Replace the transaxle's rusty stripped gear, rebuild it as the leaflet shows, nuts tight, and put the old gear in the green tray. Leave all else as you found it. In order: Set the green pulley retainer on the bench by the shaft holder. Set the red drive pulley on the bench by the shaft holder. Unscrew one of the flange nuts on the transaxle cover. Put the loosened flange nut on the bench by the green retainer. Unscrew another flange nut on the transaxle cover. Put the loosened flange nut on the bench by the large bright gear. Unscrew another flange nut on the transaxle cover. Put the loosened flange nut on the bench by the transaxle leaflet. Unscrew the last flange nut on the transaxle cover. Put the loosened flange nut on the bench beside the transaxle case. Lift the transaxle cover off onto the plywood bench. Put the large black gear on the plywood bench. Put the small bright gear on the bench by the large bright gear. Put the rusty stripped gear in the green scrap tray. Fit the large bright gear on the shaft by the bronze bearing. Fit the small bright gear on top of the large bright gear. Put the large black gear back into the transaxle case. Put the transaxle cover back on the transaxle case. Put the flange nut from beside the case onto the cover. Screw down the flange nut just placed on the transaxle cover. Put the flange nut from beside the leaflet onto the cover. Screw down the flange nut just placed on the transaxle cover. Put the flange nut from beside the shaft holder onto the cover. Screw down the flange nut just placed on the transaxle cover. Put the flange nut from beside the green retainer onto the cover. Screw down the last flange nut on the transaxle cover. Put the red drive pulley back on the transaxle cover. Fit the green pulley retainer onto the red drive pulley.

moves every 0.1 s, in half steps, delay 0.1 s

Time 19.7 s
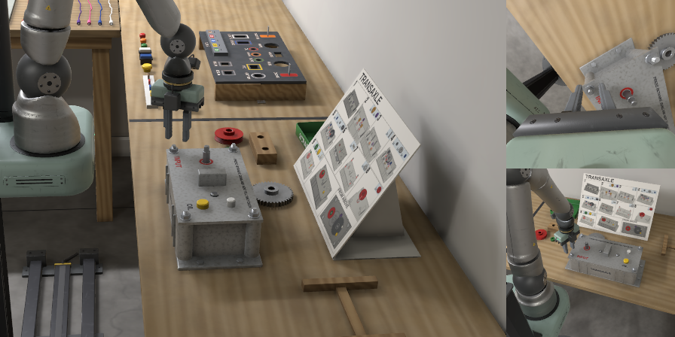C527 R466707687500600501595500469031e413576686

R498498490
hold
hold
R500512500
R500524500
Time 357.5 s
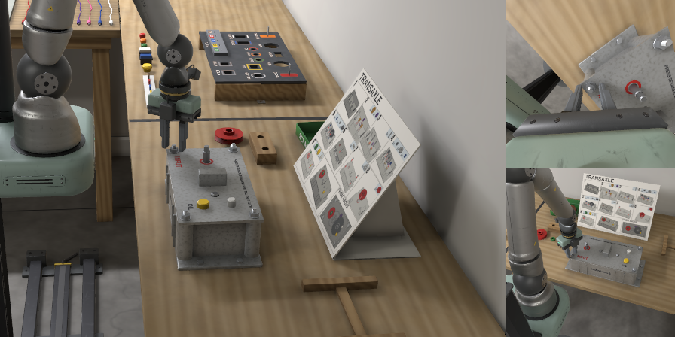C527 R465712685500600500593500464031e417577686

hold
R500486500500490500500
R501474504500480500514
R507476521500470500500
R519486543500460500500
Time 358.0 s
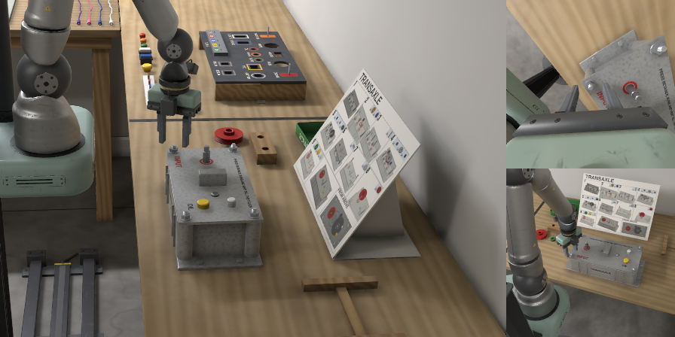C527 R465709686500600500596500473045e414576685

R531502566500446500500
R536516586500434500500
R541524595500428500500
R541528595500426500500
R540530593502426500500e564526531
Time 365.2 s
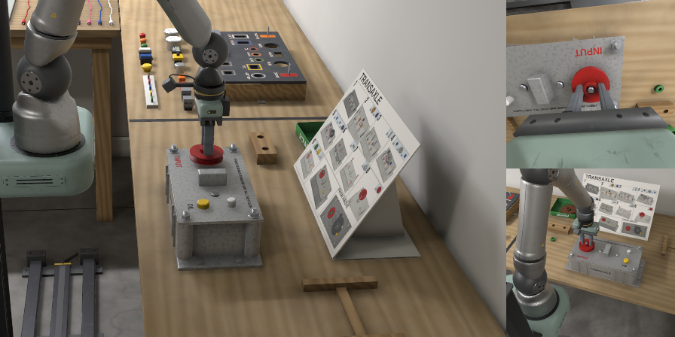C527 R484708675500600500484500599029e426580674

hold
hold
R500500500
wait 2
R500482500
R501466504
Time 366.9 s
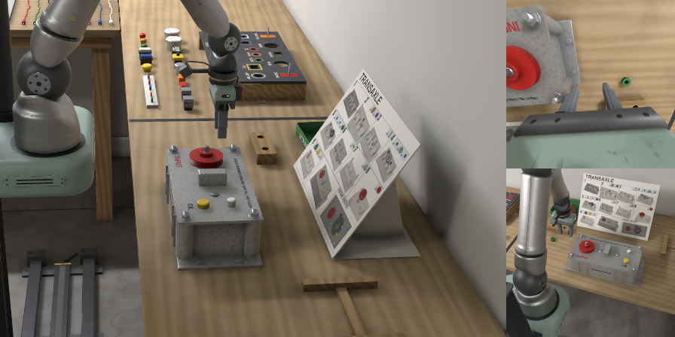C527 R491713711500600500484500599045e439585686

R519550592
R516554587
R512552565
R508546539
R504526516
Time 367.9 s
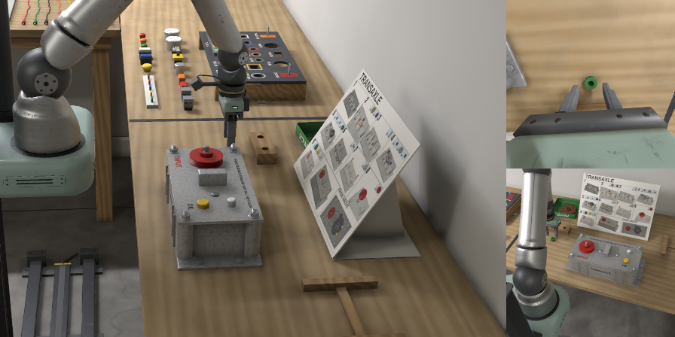C527 R497730737500600500484500599045e455599702

R500532500
R502526500
R500518500
R500510502
hold
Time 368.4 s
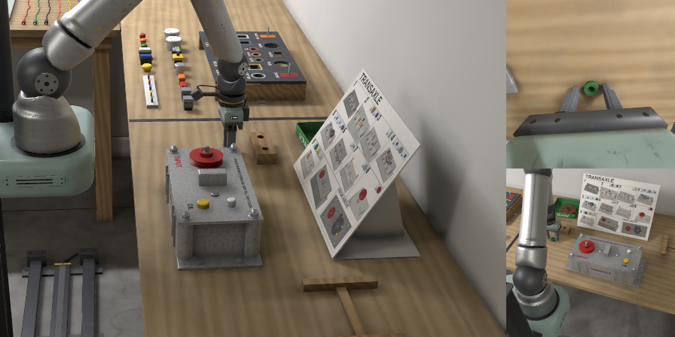C527 R497737737500600500484500599045e459603704

hold
R500500500500500500460
R500500500500500500460
R500500500500500500460
R500500500500500500490
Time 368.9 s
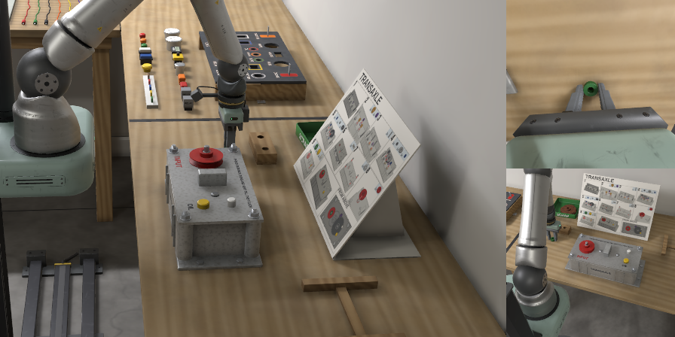C527 R497738737500600500484500599027e459603705

R500500500500500500490
R500500500500500500490
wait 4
R500490500
R499478496
R495458479
R491444457
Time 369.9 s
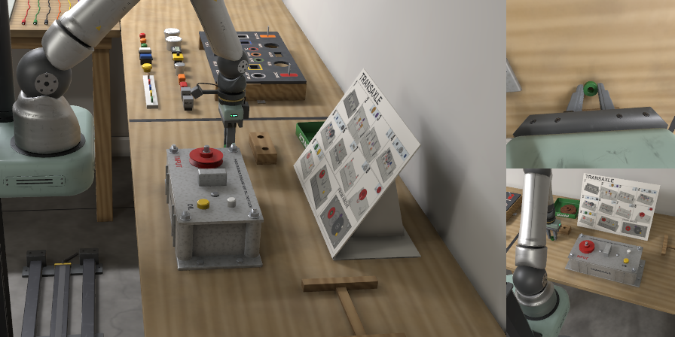C527 R496734736500600500484500599026e458602704

R487438431
R485440417
R482444412
R481446410
R481448410
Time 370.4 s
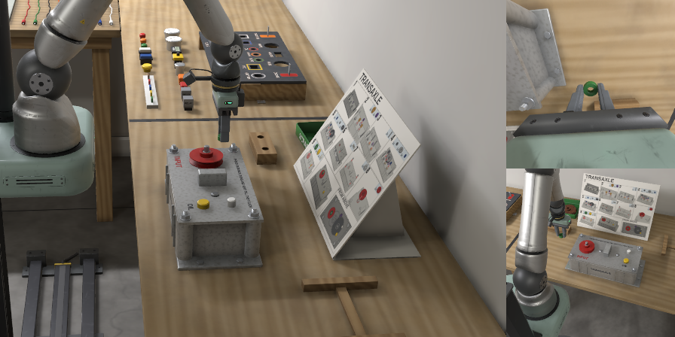C527 R492718715500600500484500599026e445589689

R480450406
R482450405
R483452407
R481456408
R481462410
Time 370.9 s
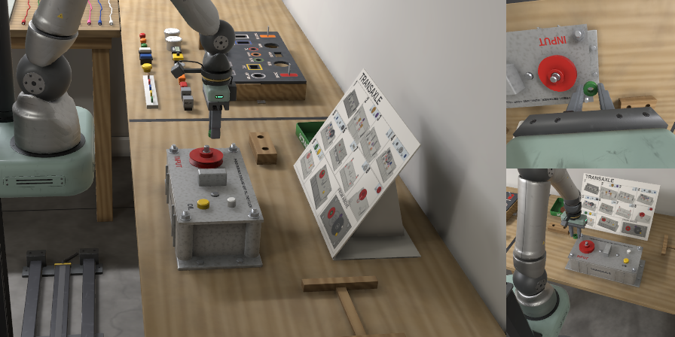C527 R487704689500600501484499599026e428580678

R485482425
R491502449
R496510474
R498510492
R500508500
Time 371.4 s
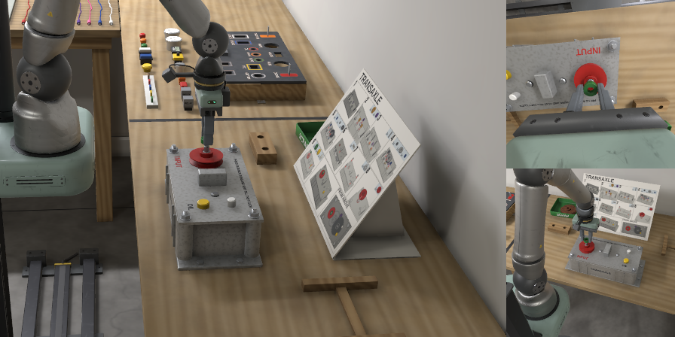C527 R484702675500600501484499599026e421578675

hold
R500500500
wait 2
R500502500
R500504500
R500508500
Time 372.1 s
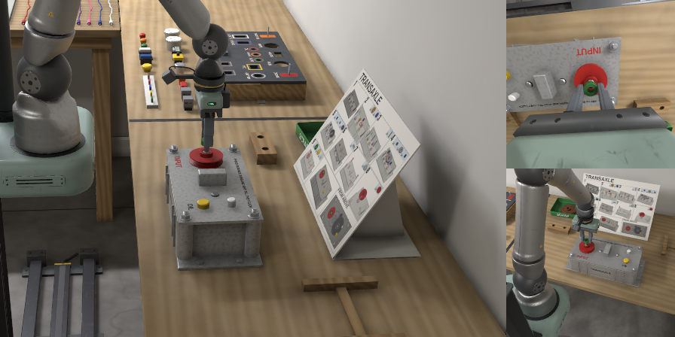C527 R484702675500600500484500599026e422578675

R500508500
R500508500
R500510500
R500512500
R500510500
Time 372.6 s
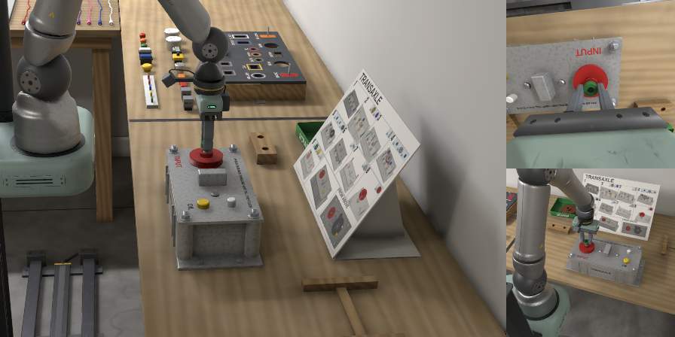C527 R484705675500600500484500599026e424579674

hold
hold
hold
R500504500
R502510500
R502512500
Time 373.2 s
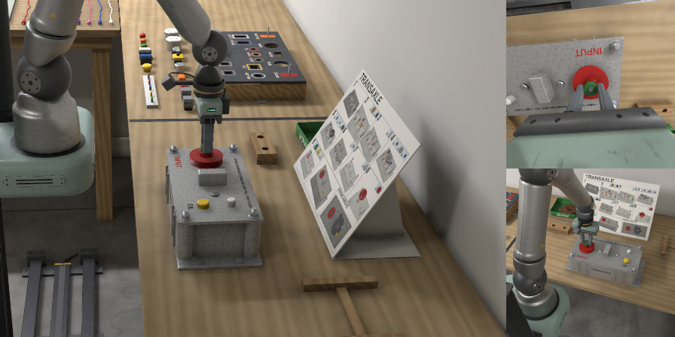C527 R484706675500600500484500599026e425579674

R502516500
R500522500
R502524500
R502530500
R502532500
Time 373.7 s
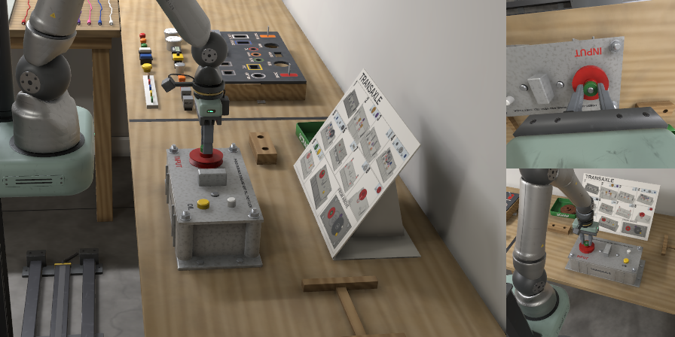C527 R484707675500600500484500599026e426579674

R500532500
R500528500
hold
hold
R500520500
R500512500
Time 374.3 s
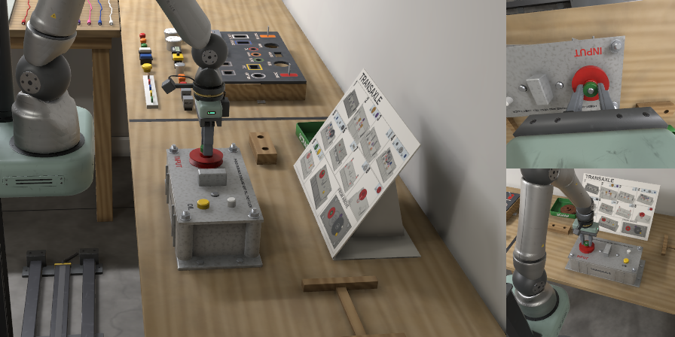C527 R484708675500600500484500599027e426580674

R500504500
R500496500
hold
hold
R500500500
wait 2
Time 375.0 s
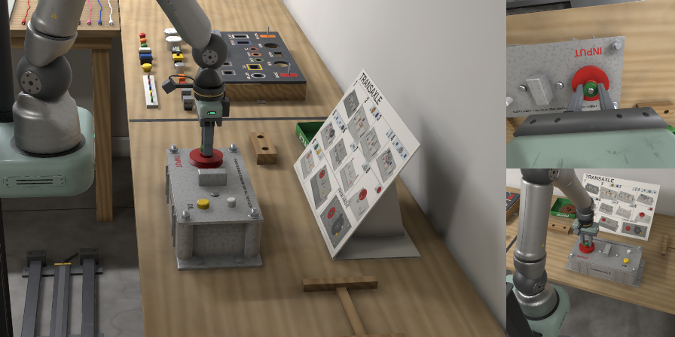C527 R484708675500600500484500599027e426580674

hold
R500500500500500500517
R500498500
R500496500
R500496500
hold
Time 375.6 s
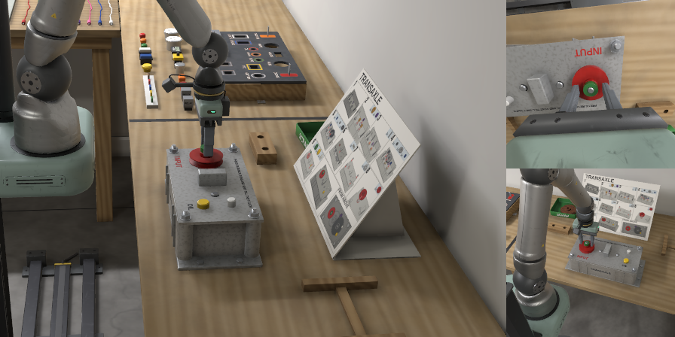C527 R484707675500600500484500599044e426580674

hold
R500476500
R498448499
R485422498
R476410496
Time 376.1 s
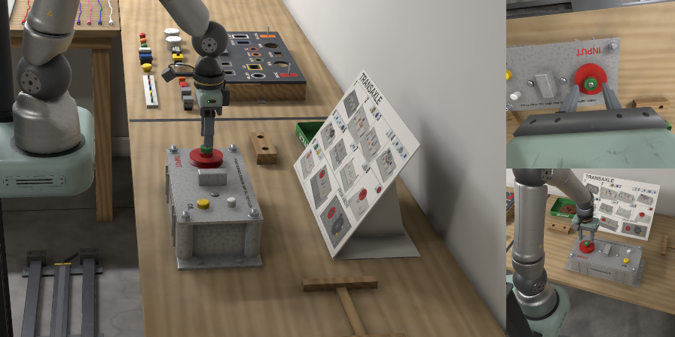C527 R484699675500600500484500599044e420578675

R472420497
R476444496
R487472497
R496492499
hold
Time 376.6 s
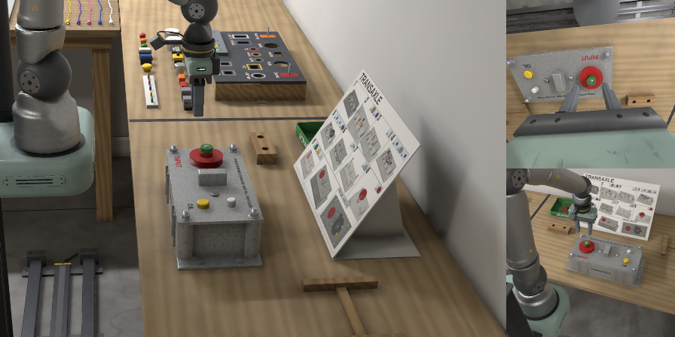C527 R478683674500600500484500599044e403575681

hold
hold
hold
hold
hold
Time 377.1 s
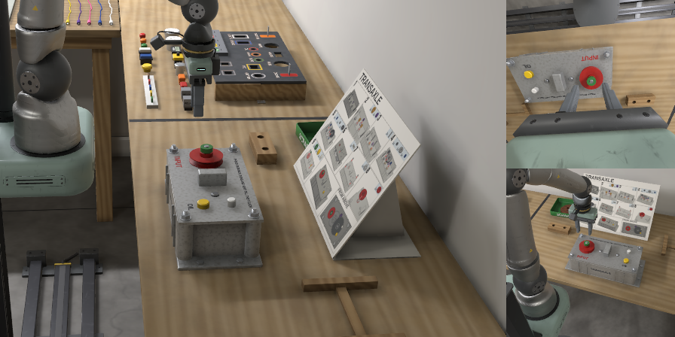C527 R478683674500600500484500599044e403575681

hold
hold
hold
hold
hold
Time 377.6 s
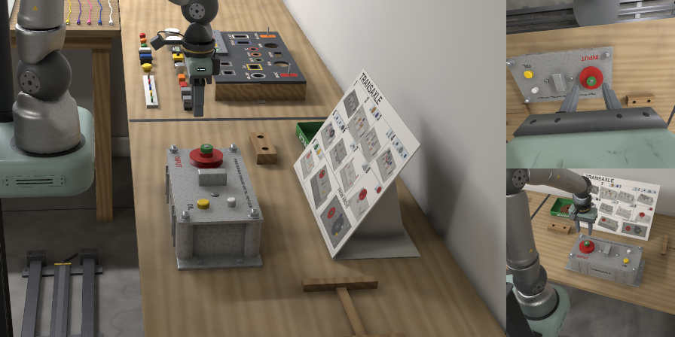C527 R478683674500600500484500599044e403575681

done
